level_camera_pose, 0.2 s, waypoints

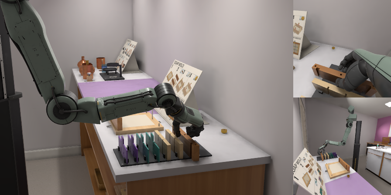R 145 484 1386, -12 87 48, 97 0 24, 31, tips 19 31 148, 31 81 150, 9 81 150, -13 49 79. Base. Camera 559, 0 24 97, 100 1 0
R536621597488587548597500524031t500500500i500500500m500500500r500500500 B500500500

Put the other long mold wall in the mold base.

R537623597488587548597500524031
